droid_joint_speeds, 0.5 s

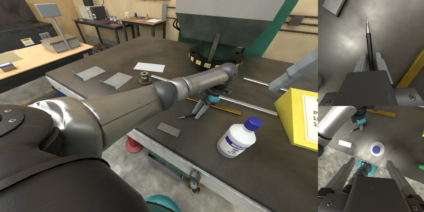R joints 111 46 -74 113 -68 97 -121, 352 -96 316, 16 21 -96, 25 -95 -16, 80. L joints 65 3 -55 48 46 -111 167, 477 74 14, -20 19 -96, 74 67 -2, 24. Torso joints 346. Camera 77 43 446, 58 37 -72, 53 -85 0

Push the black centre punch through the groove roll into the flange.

[0.00, 0.00, 0.00, 0.00, 0.00, 0.00, 0.00, 0.00, 0.00, 0.00, 0.00, 0.00, 0.00, 0.00, 0.00, 1.00, 0.000]
